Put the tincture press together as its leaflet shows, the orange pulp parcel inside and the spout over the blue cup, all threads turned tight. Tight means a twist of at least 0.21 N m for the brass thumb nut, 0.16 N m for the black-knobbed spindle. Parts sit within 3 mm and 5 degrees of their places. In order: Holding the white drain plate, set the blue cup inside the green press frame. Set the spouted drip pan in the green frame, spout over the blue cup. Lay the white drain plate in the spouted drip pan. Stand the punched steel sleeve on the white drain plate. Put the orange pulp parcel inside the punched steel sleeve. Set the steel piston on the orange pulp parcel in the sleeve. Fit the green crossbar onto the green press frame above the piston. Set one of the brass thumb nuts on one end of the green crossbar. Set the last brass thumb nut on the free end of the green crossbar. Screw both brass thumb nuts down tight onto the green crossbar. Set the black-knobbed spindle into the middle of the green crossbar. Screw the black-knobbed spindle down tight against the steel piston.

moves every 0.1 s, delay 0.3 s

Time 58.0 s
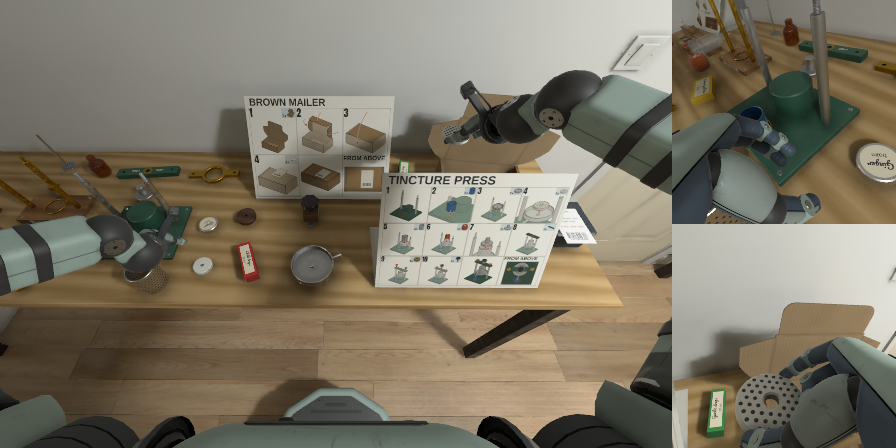C554 R568595384457580543570500571036t513505604i513571605m505538553r492536547e603546286 L402649345522585548596491472038t513485604i520434606m505435605r492466555e384563272 E500554

L553507494497500497500
L553508493497500497500
L553508493496500497500e550499532
L553508494496501497500e557492528
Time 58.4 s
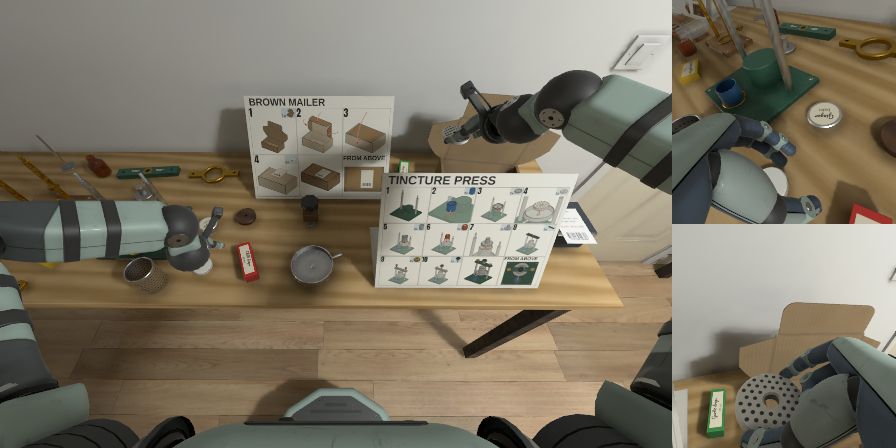C554 R568596384457580542570500571036t513505604i513571605m505538553r492536547e603546286 L425651343525587543595486472039t513486604i520434606m505435605r492466556e397561289 E500554

L551508494497501498500e561491523
L549507494497500498500e555495516
L546506494497500498500
L535505495498501498500
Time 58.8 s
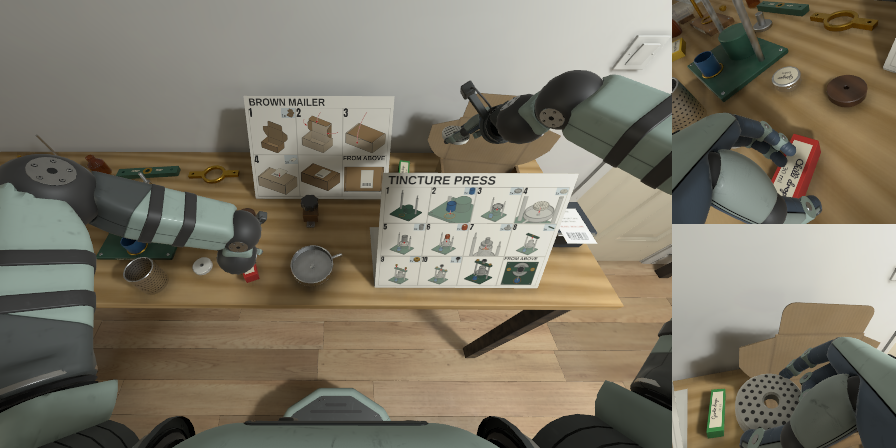C554 R568596383457580543570500571036t513505604i513571605m505538553r492536547e603546286 L449655340529588538594481472039t513486604i520434606m505435605r492466556e419560303 E500554

L522504496498501498500
L510502498499500499500
hold
hold
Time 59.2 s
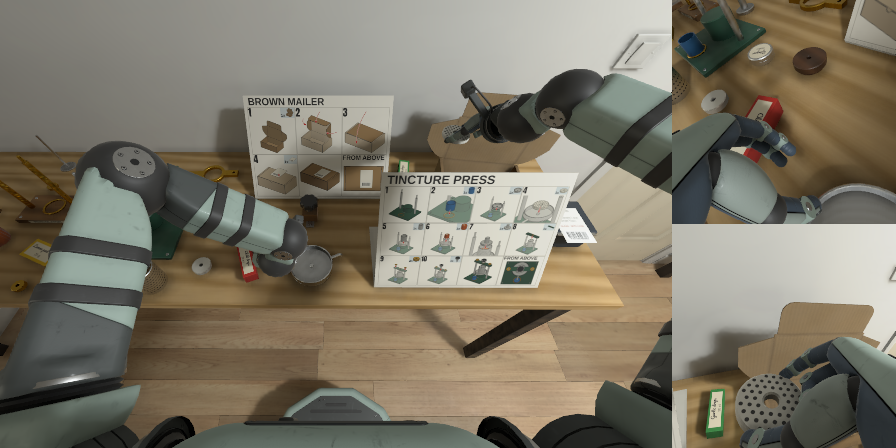C554 R567595383457579543570501571036t513505604i513571605m505538553r492536547e602546286 L466657338531588535593478472039t513486604i520434606m505435605r492466556e438560308 E500554

hold
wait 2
L498499499
L497500499
hold
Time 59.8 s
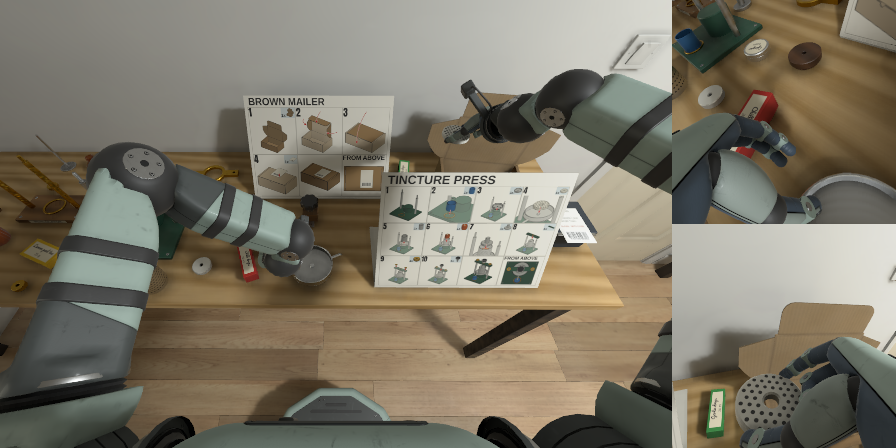C554 R567595384457579543570500571036t513505604i513571605m505538553r492536547e603546286 L468658338532588535593477473039t513486604i520434606m505435605r492466556e441560309 E500554

hold
hold
L501506500t500497500i500504500m500504500
L503513502t500495500i500506500m500505500
L504516503m500505500
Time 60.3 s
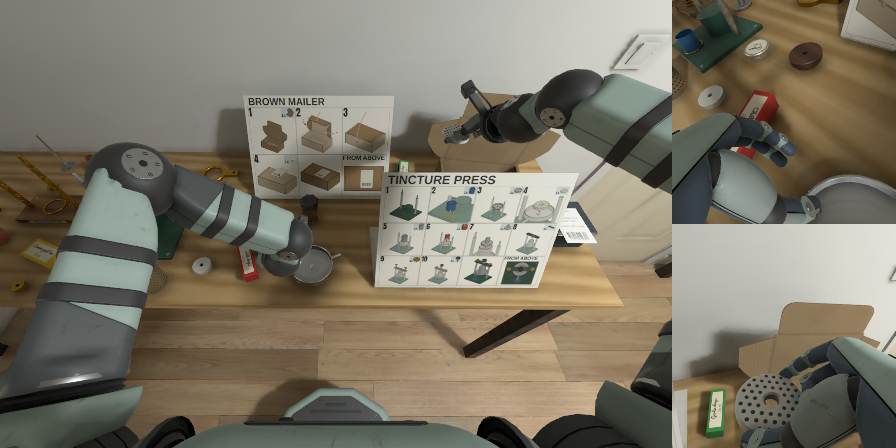C554 R567595383457579543570500571036t513505604i513571605m505538553r492536547e603546286 L468658338532588535593477473039t513486604i520434606m505435605r492466556e441560309 E500554

L504515504t500496500i500506500m500505500
L503513503t500496500i500506500m500505500
L502511502t500496500i500506500m500505500
L501506500t500496500i500506500m500505500
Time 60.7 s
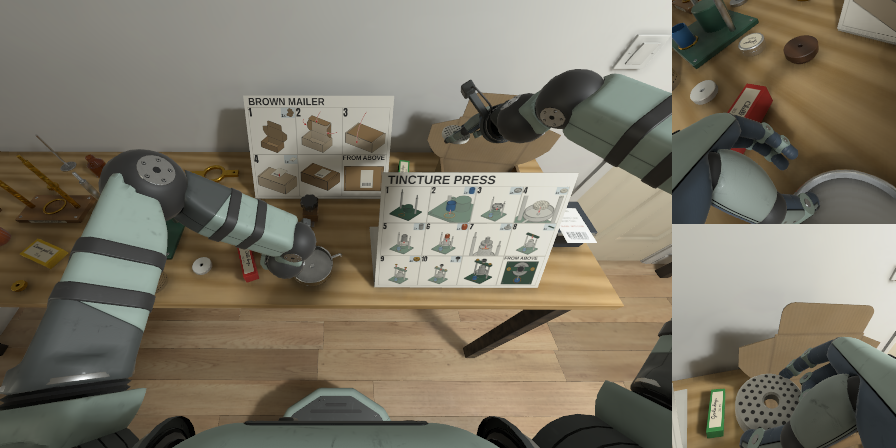C554 R567595384457579543570500571036t513505604i513571605m505538553r492536547e603546286 L469662340532588534593477473031t513483604i520439606m505439605r492466556e443564310 E500554

Lt500496500i500506500m500505500
Lt500496500i500506500m500505500
Lt499496500i500506500m500506500
Lt499495500i500506500m500506500
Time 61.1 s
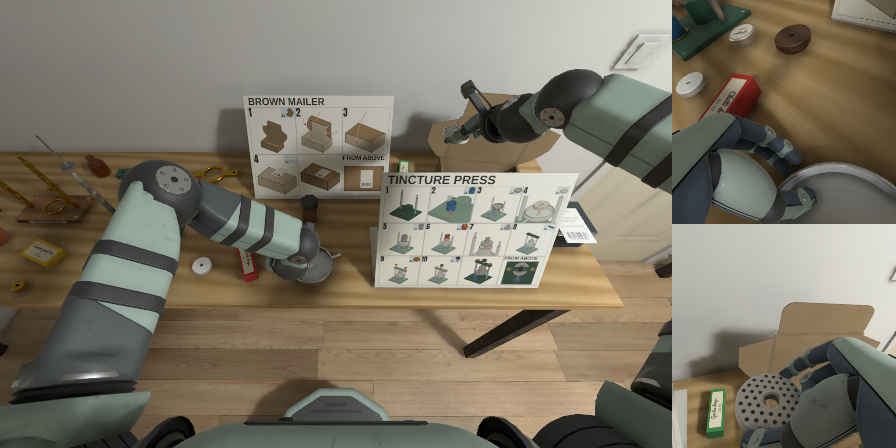C554 R567595383457579542570500571036t513505604i513571605m505538553r492536547e603546286 L470667341532588534593477473020t513479604i520446606m505445605r492466556e445568310 E500554

Lt500495500i500507500m500506500
Lt500495500m500506500
Lt500495500m500505500
Lt500495500i500501499
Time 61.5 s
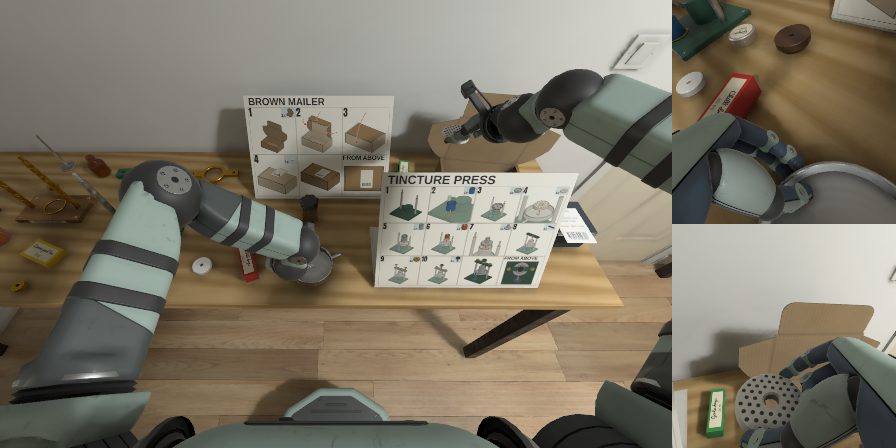C554 R567595383457579543570500571036t513505604i513571605m505538553r492536547e603546286 L470667341532588535593477473009t512474605i520453606m505452606r492466556e445568310 E500554

Lt501492497i499505498m499505497
Lt503476489i496513494m498512492r500500498
Lt506464477i493520490m498519487
Lt507461473i493521488m497520486r500500497
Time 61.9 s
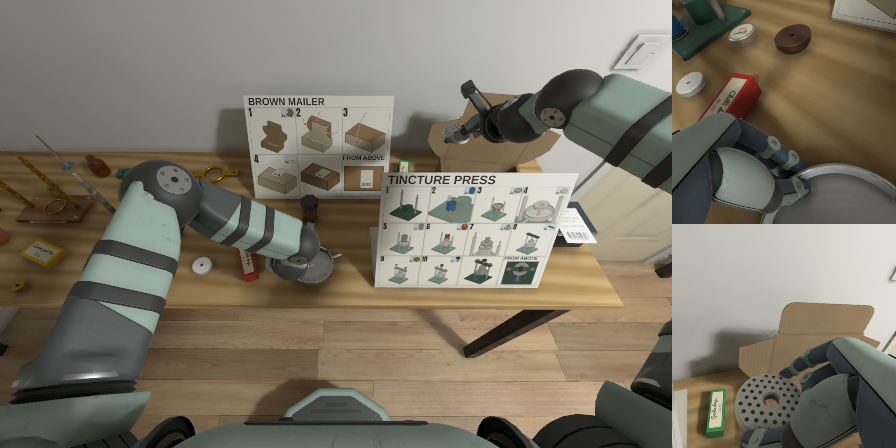C554 R567595383457579543570500571036t513505604i513571605m505538553r492536547e603546286 L470667341532588535593477473000t513470605i520457605m506456606r492466556e445568310 E500554

L499498499t507461473i493521488m496520486
L499490499t507461473r500500498
L499481499r500500498
L499478499m497521486r500500498
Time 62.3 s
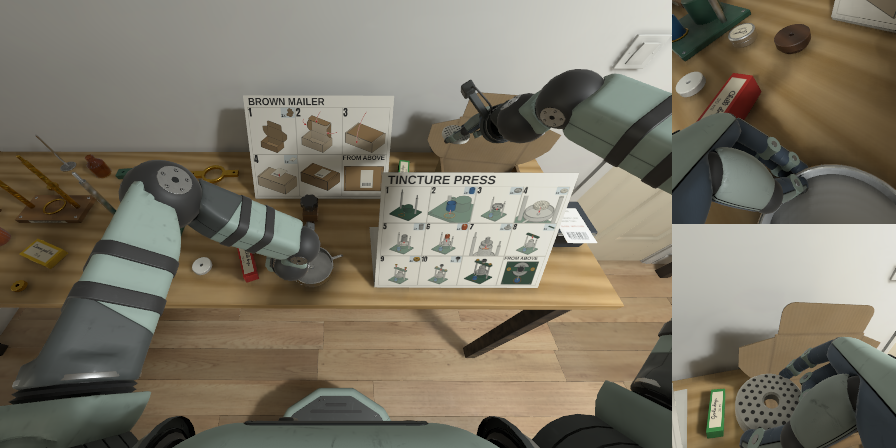C554 R567595383457579542570501571036t513505604i513571605m505538553r492536547e603546286 L470667341532588535593477473000t512467604i520460605m505458605r492466553e445568310 E500554

L499481499
L499488499i493519489r500500498
hold
hold
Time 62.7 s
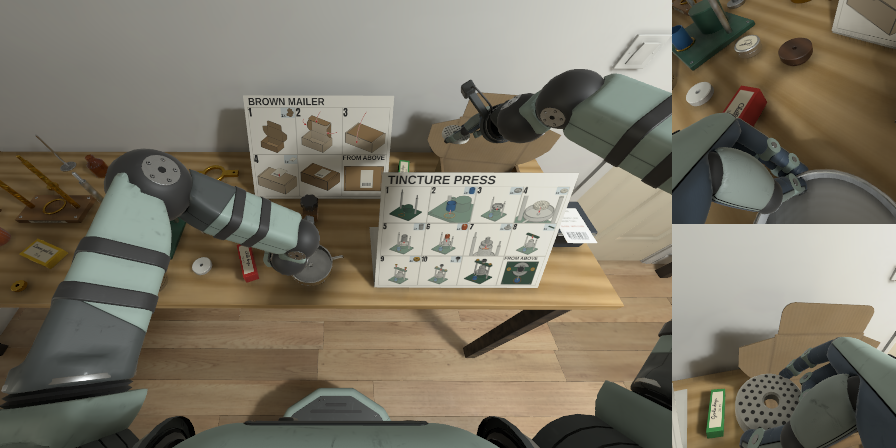C554 R567595383457579543570500571036t513505604i513571605m505538553r492536547e603546286 L470660341531588535593478472000t511468604i519461605m506458605r492466551e444563309 E500554

Lt510460473i493517490m497521485r500499498
L499498499500501499500
L499490501499504500500
L498480503499508500500
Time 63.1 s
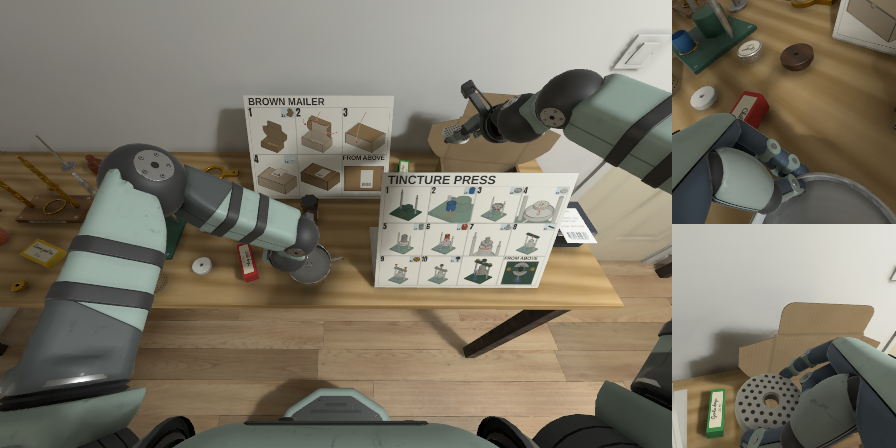C554 R567595383457579542570500571036t513505604i513571605m505538553r492536547e603546286 L470658341531588535593477473000t510468604i520462604m506457605r492466549e443561309 E500554

L497469505498512500500t511460472i494516491m497522484r500499499
L495461507497516500500e472473489
L495458508497518500500e469472486
L496457508497518501500e472473484
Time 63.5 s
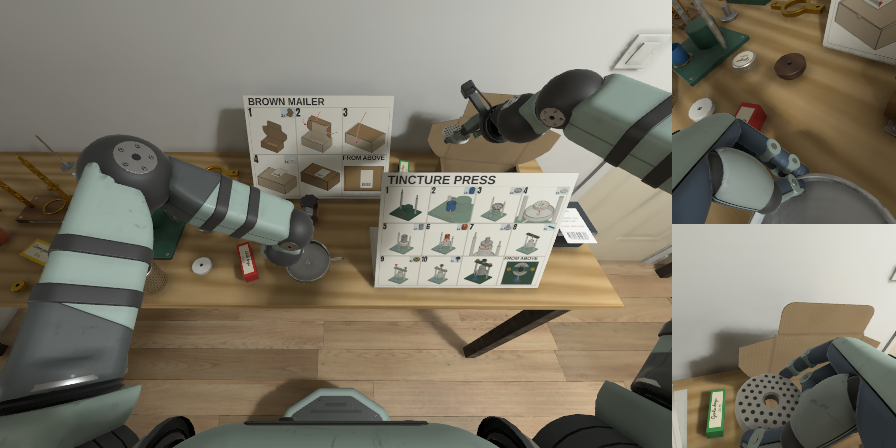C554 R567595383457579542570501571036t513505604i513571605m505538553r492536547e603546286 L470653342534589531591477465000t510468604i520462604m506457605r492465548e441557308 E500554

L497456509498518501500
L497456509498518500500
L496457508497518501500
L496457508497518501500t512460472i494517490r500499500
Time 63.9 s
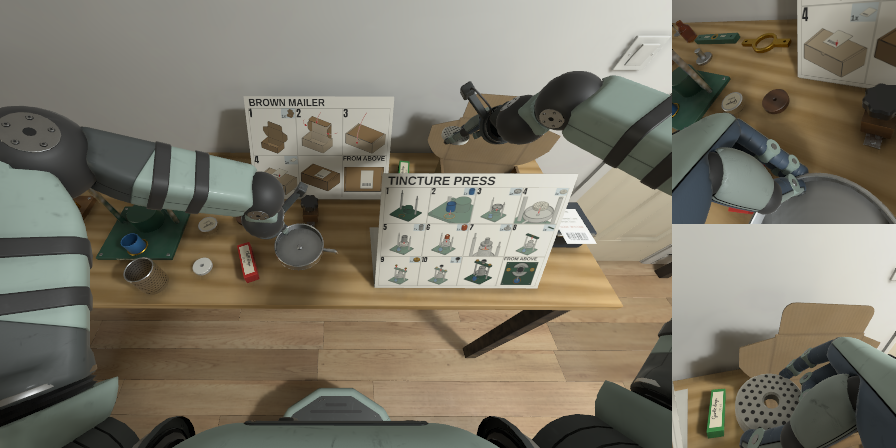C554 R568596383457579542570500571036t513505604i513571605m505538553r492536547e603546286 L469636346539590517579476444000t510468604i519462604m505457605r492464547e429545302 E500554

L497459508497518501500
L497462508498516501500
L498471505498512500500
L499481503498508500500
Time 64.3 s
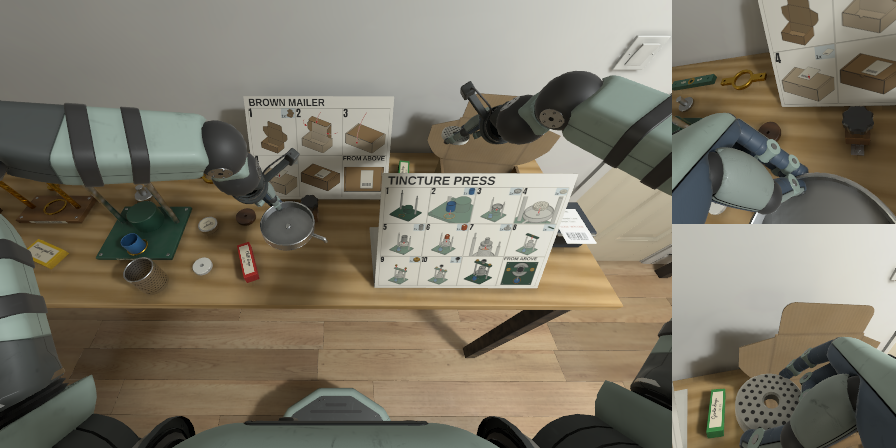C554 R568596383457579543570500571036t513505604i513571605m505538553r492536547e603547286 L468617350541591503562475425000t510468604i519462604m505457605r492464547e419535293 E500554

L499490501499504500500
hold
Lt513460471i494516490m497523483
L500499498500500500500
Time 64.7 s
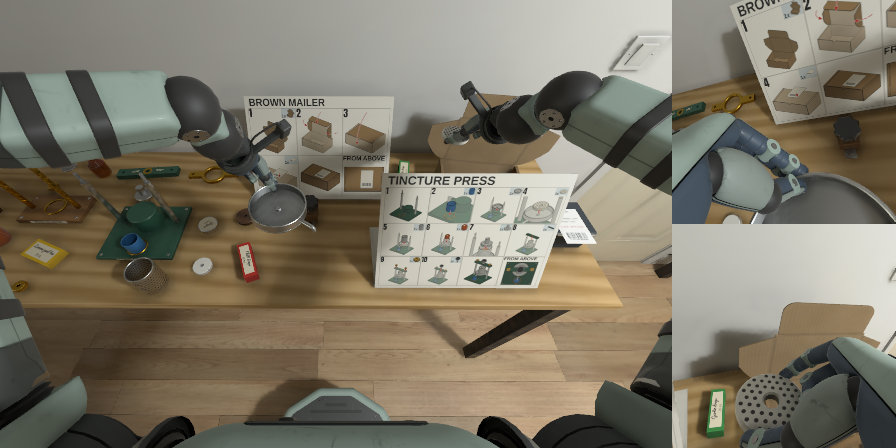C554 R568596384457579543570500571036t513505604i513571605m505538553r492536547e603547286 L467607352540591494549473417000t510468604i519462604m505457605r492463547e417531289 E500554

hold
hold
hold
hold
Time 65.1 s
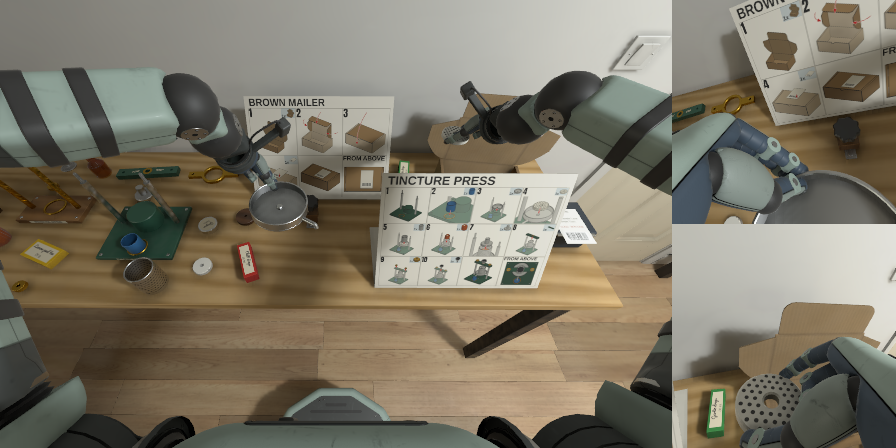C554 R567596383457579542570500571036t513505604i513571605m505538553r492536547e603547286 L467606352540592494549473417000t511468604i520461604m505458605r492463547e417530288 E500554

L500499498
hold
hold
hold
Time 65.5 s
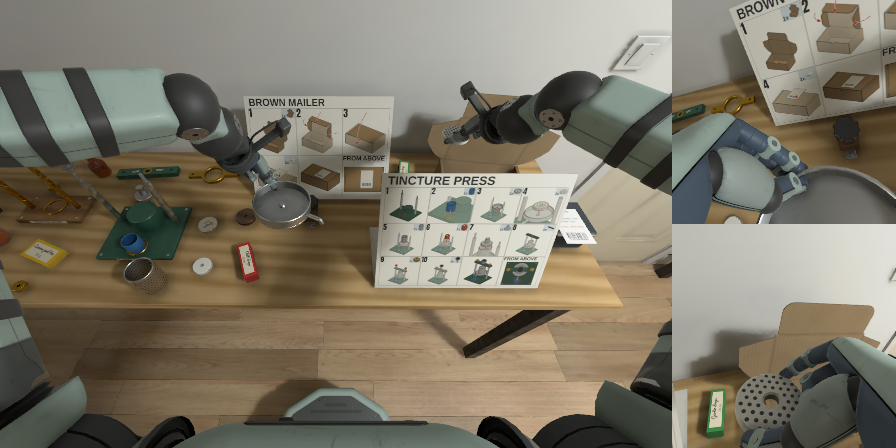C554 R567596383457579542570500571036t513505604i513571605m505538553r492536547e603547286 L467606352540592494549473417000t512468604i520460605m505458605r492463547e417530288 E500554

L499499499i493519489m497521484 B500501500
B500505499
B501511498
B502517497
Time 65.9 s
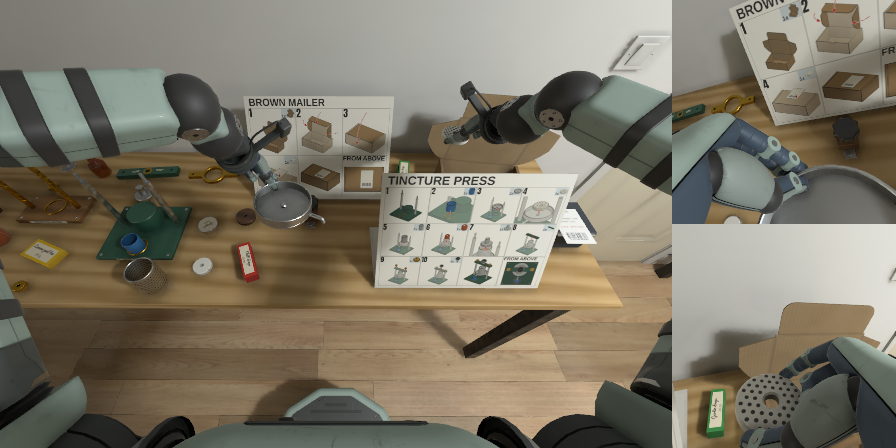C554 R568596383457579543570500571036t513505604i513571605m505538553r492536547e603547286 L467606352540592494549473417000t513468604i520460605m505458605r492463547e417530288 E500554

B502523496
B503529495
B503534494
B504538493
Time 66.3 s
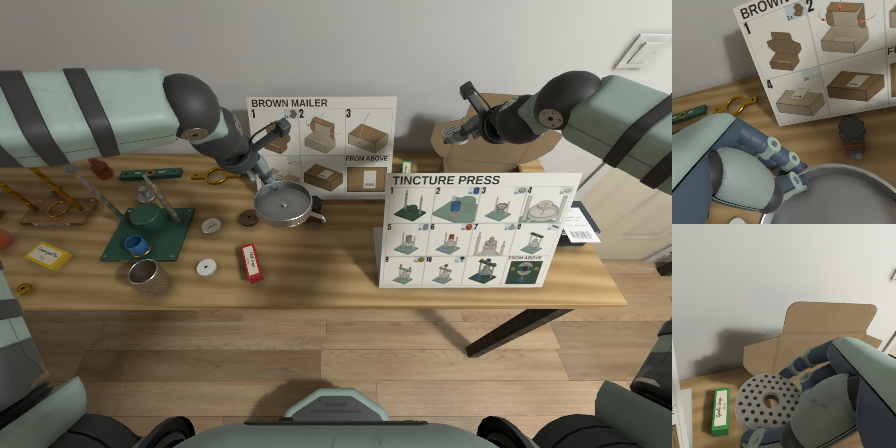C554 R567596384456579542570501571036t513505604i513571605m505538553r492536547e603546286 L467606352539592494549473417000t513468604i520460605m505458605r492463547e417530288 E500554

B504543492
B505547491
B505551490
B506555489
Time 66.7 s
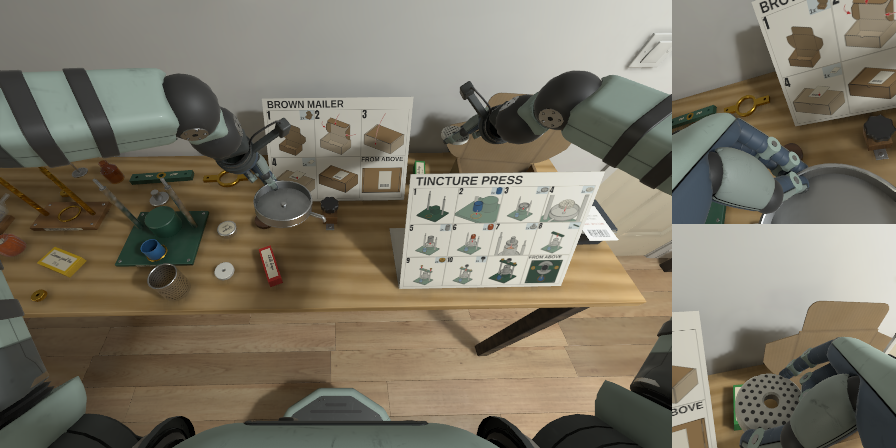C554 R567596384457579543570500571036t513505604i513571605m505538553r492536547e605546286 L467606352540592494549473417000t513468604i520460605m505458605r492463547e418531288 E500554

B506559489
B506562489
B507565488
B507566487
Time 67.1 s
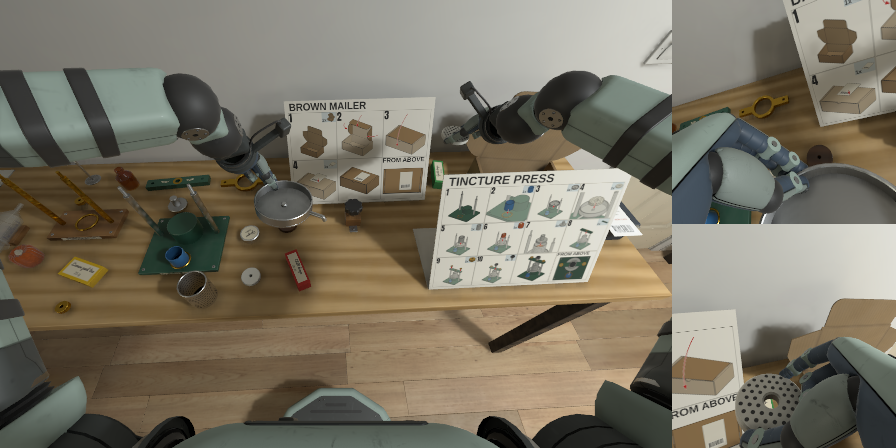C554 R567596384457579543570501571036t513505604i513571605m505538553r492536547e605547286 L467606352540592494549473417000t513468604i520460605m505458605r492463547e419530288 E500554

B507568487
Lt509460471m497520485 B507569487
B507570487
B507570487
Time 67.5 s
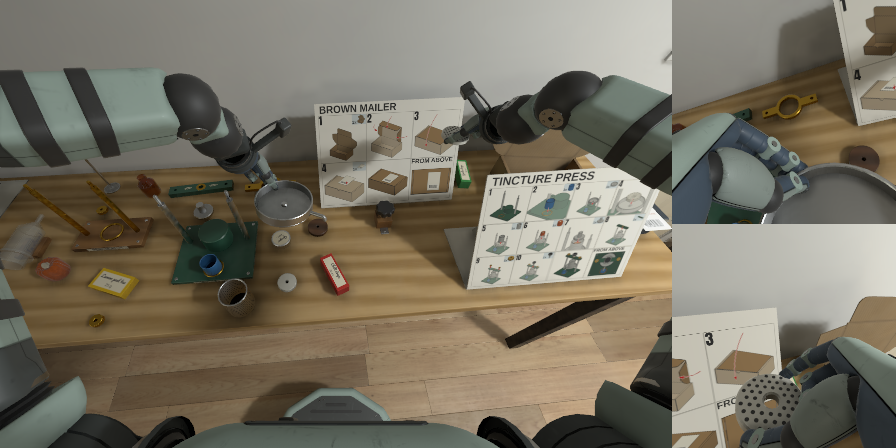C554 R567596384457579542570500571036t513505604i513571605m505538553r492536547e606546286 L467606352540592494549473417000t513468604i520460605m505459605r492463547e420530288 E500554

B507571487
B507569487
B507568488
B507566488
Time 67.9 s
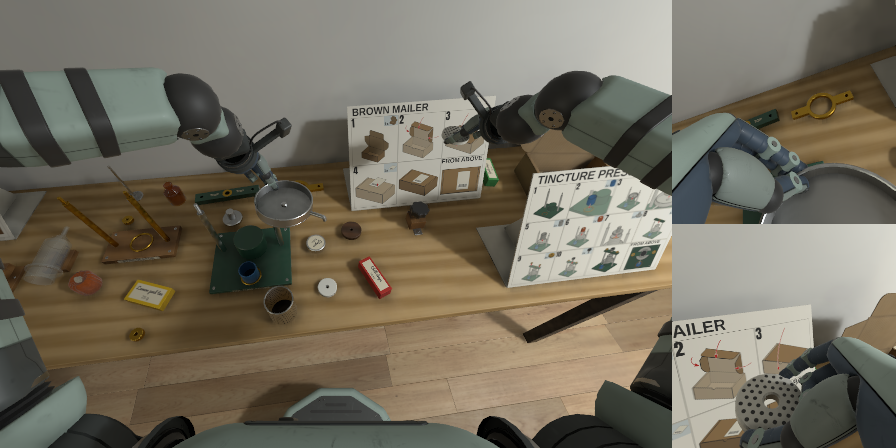C554 R568596384457579543570500571036t513505604i513571605m505538553r492536547e606547286 L467606352540592494549473417000t513468604i520460605m505458605r492463547e420530288 E500554

B507564488
B507561488
B506558489
B505555490
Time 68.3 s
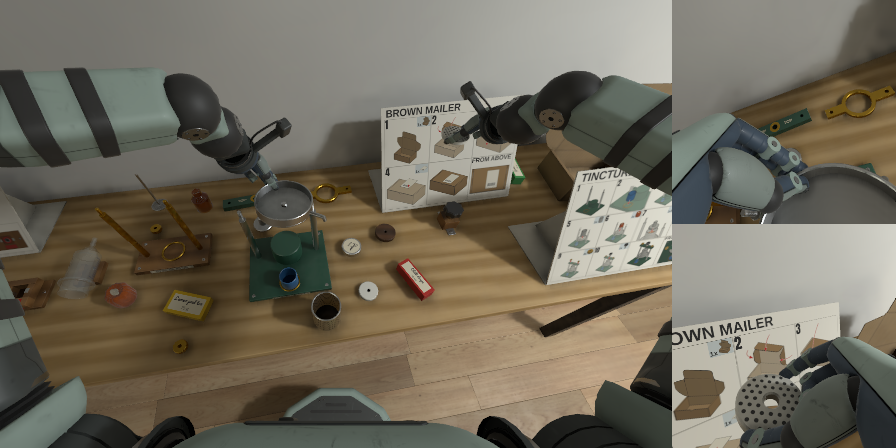C554 R568596384457580543570500571036t513505604i513571605m505538553r492536547e607547286 L467606352540592494549473417000t513468604i520460605m505458605r492463547e420530288 E500554

B505551491
B505547491
B504543492
B504538493
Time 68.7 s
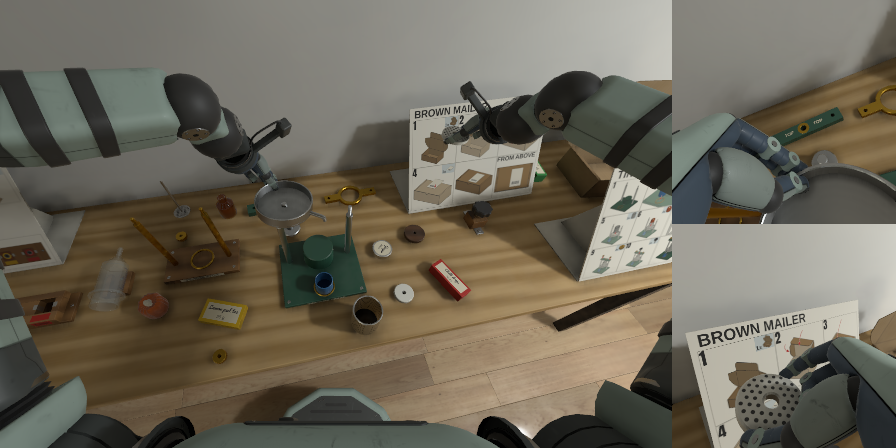C554 R568596383457580542570500571036t513505604i513571605m505538553r492536547e606546286 L467607352540592494549473417000t513468604i520460605m505458605r492463547e420530288 E500554

B503532494
B503527495
B502522496
Lt508460471i493519489m497520486 B502516497
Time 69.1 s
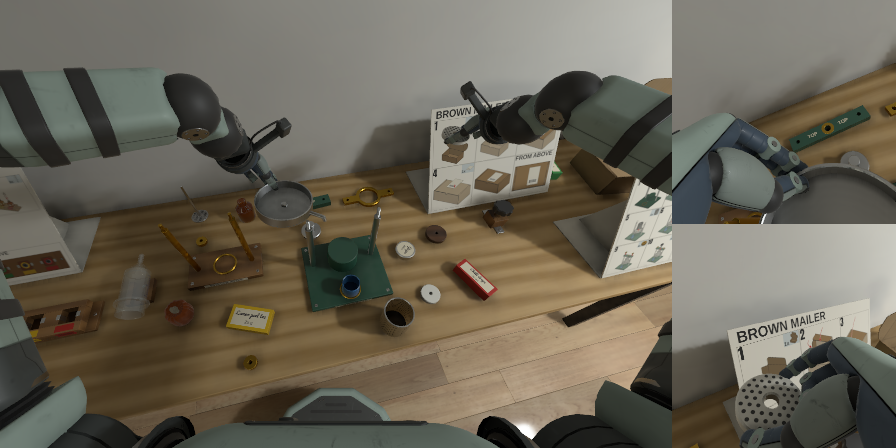C554 R568596383457580543570500571036t513505604i513571605m505538553r492536547e605547286 L467606352540591494549473417000t513468604i520460605m505458605r492463547e419530288 E500554

B501510498
B500505499
hold
hold
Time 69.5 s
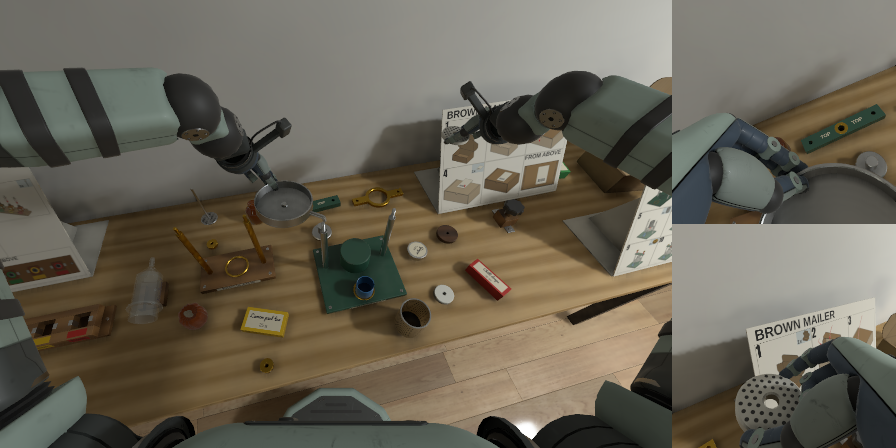C554 R568596383457580543570500571036t513505604i513571605m505538553r492536547e604546286 L467606352540591494549473417000t513468604i520460605m505458605r492463547e418530288 E500554

hold
hold
hold
hold
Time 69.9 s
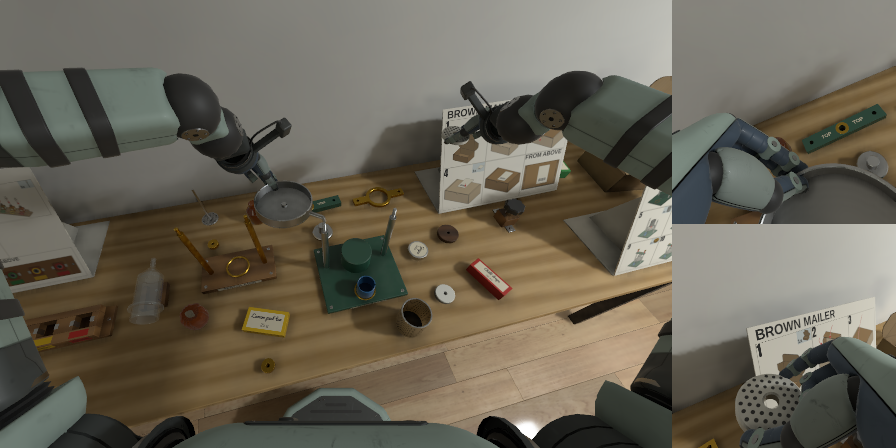C554 R567596383457579543570500571036t513505604i513571605m505538553r492536547e603547286 L467606352540592494549473417000t513468604i520460605m505458605r492463547e416530288 E500554

hold
hold
L511499496500503500500
L524499494500506500500
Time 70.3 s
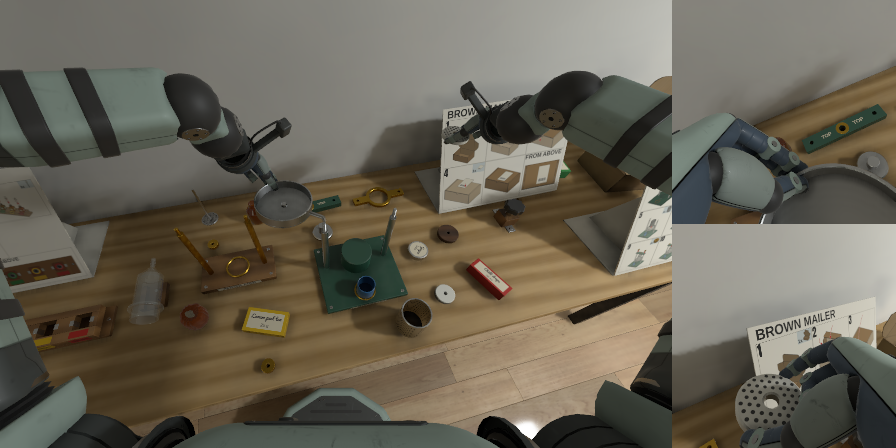C554 R568596383457579542570500571036t513505604i513571605m505538553r492536547e603547286 L467606352540592494549473417000t513468604i520460605m505458605r492463547e417530288 E500554

L537499492500508500500
L546498491500510499500
L550499490499511499500
L551499490499512500500
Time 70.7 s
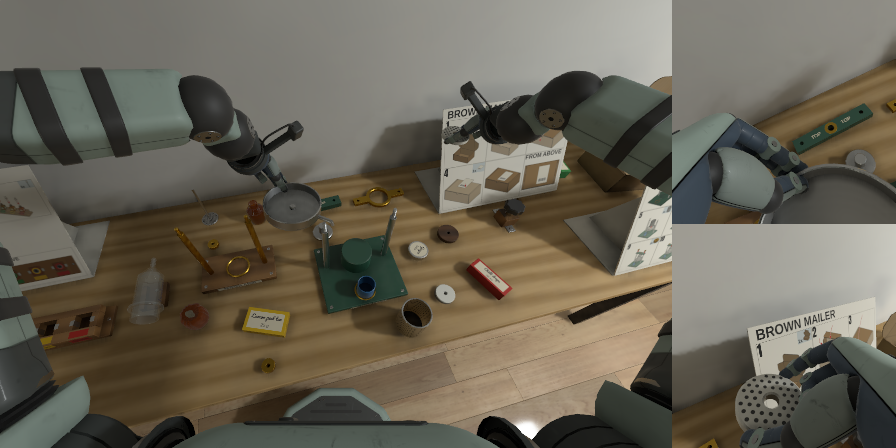C554 R568596383457579543570500571036t513505604i513571605m505538553r492536547e603547286 L474607351539592492544473414000t513468604i520460605m505458605r492463547e420530289 E500554

L550501491500513500500
L550505491500513499500
L547514495500514499500e532515514
L541524500500516499500e530522516
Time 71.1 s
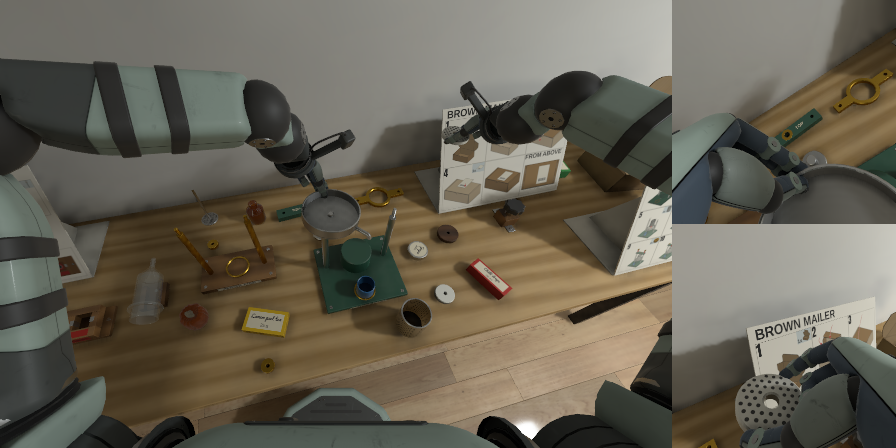C554 R567596383457579543570500571036t513505604i513571605m505538553r492536547e603546286 L496607347537592484528473408000t513468604i520460605m505458605r492463547e432529294 E500554

L530536506500516500500e524528517
L518543510500515500500
L508547513500514499500
L501547514500513499500
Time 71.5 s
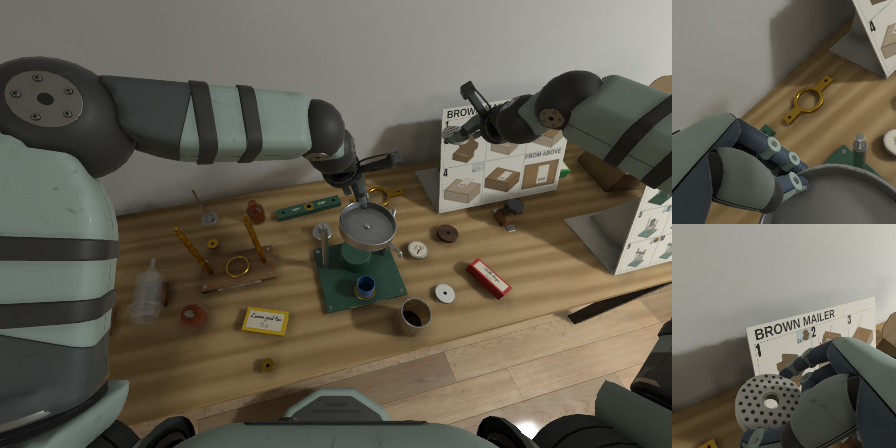C554 R567596384457579543570500571036t513505604i513571605m505538553r492536547e602546286 L516615346533591476506473404000t513468604i520460605m505458605r492463547e446534299 E500554

L499546514500511499500
L499542513501510499500
L499532509501508500500
L499520506500505500500
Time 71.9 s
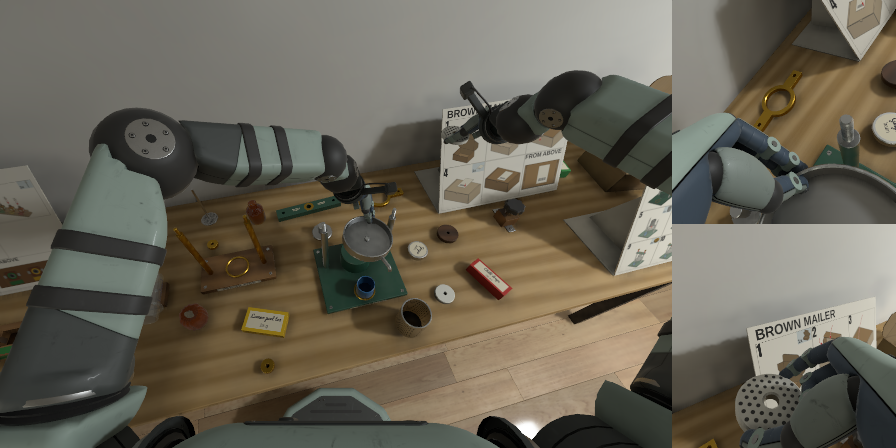C554 R567596383457579542570500571036t513505604i513571605m505538553r492536547e603546286 L519636352528591470486472405000t513468604i520460605m505458605r492463547e452548305 E500554

L499509502
L498502499500501500500
hold
hold
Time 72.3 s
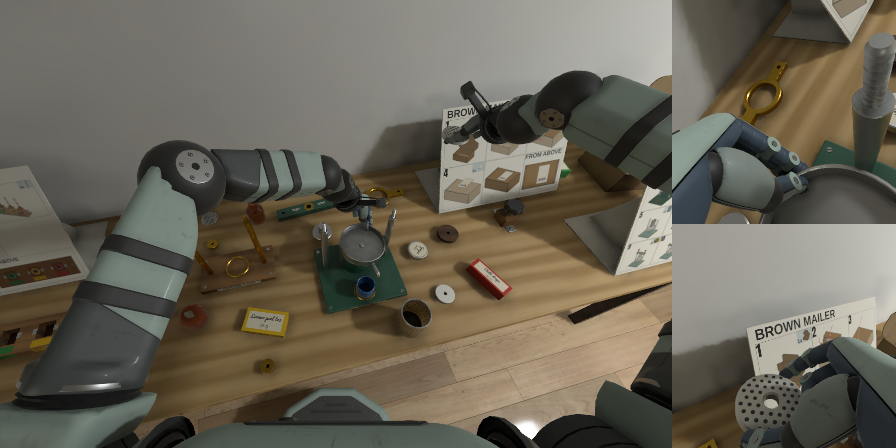C554 R567596383457579542570501571036t513505604i513571605m505538553r492536547e603546286 L519649356525591467476473407000t513468604i520460605m505458605r492463547e455559308 E500554

Li493518490m498520487
hold
hold
L498498499
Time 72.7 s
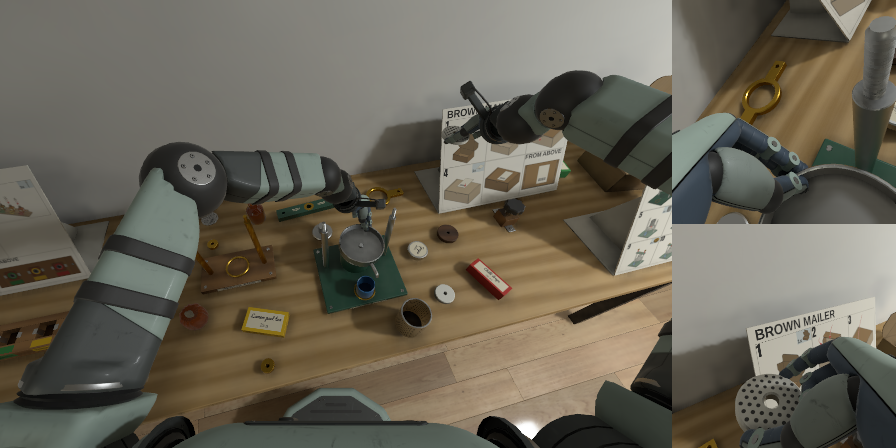C554 R567596383457579543570500571036t513505604i513571605m505538553r492536547e603546286 L519649356525591468476473407000t513468604i520460605m505458605r492463547e456560309 E500554

hold
hold
hold
L499499499500503498500
L499500499500507496500
